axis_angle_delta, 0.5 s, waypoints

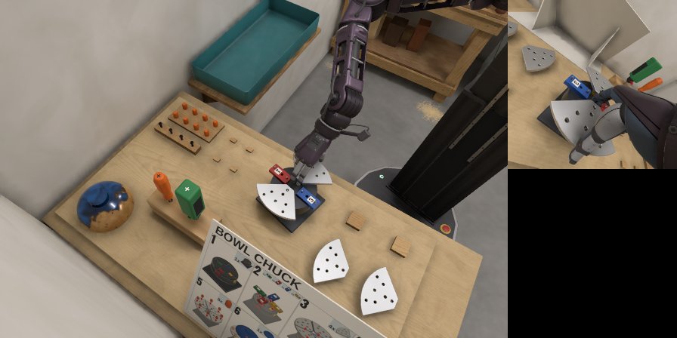R 572 -235 114, 1 1 -100, 100 5 1, 81, tips 12 -10 103, 20 89 104, 5 89 105, -9 34 54, -18 33 48. Base. Camera 978 -6 854, -35 -38 -86, -75 66 2

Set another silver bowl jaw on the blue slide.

position: -0.5 0.6 2.7; rotation: 0.02 0.01 -1.00 8.8; thumb: 0.0 -0.1 0.0; index: 0.0 0.0 0.0; middle: 0.0 0.0 0.0; ring: 0.0 0.0 0.2; little: 0.0 0.0 0.1
base: 0.0 0.0 0.0
